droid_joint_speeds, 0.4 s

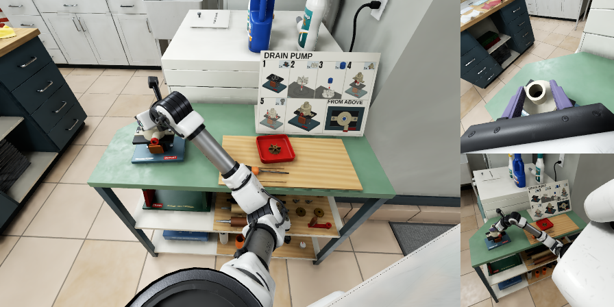R joints 55 50 -57 115 -134 77 12, 847 -12 152, 75 30 -58, 36 -93 -2, 50. Torso joints 600. Base. Head -24 48. Camera 242 -32 590, 61 -27 -74, -40 -92 0

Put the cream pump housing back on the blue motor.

[-0.04, 0.11, 0.06, 0.01, 0.06, 0.08, 0.05, 0.55, 0.000, 0.000, 0.000, 0.000, 0.00, 0.00]
